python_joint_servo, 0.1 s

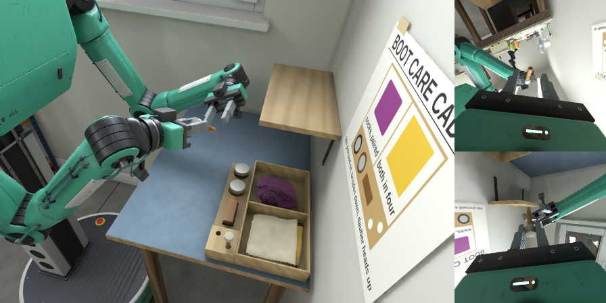R joints 10 -9 -15 128 41 -80 -43, 510 37 362, 46 84 -28, -88 42 -20, 22. L joints 19 10 1 103 96 -93 91, 536 108 331, -3 -99 -10, 86 -8 51, 46. Torso joints 779. Base. Camera 667 -444 731, -12 74 -66, 97 23 7
right.servo_j([0.176, -0.154, -0.261, 2.229, 0.711, -1.394, -0.751])
right.gripper.move(0.022)
left.servo_j([0.330, 0.182, 0.009, 1.805, 1.679, -1.620, 1.595])
left.gripper.move(0.046)
torso.move(0.779)
base.move(0.000, 0.000, 0.000)

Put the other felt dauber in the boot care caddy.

right.gripper.move(0.000)
left.servo_j([0.331, 0.188, 0.013, 1.802, 1.685, -1.624, 1.594])
